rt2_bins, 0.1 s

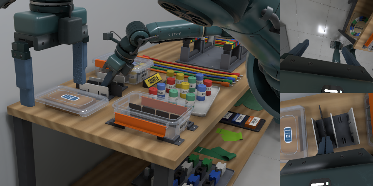R 668 -145 791, 51 6 -86, 12 -99 0, 2. L 396 380 1000, 0 0 -100, 0 -100 0, 110. Base. Camera 3 802 1213, 46 -81 -36, -86 -50 4

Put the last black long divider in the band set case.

0 128 128 133 128 128 128 254 128 128 128 128 128 128 0 128 128 128
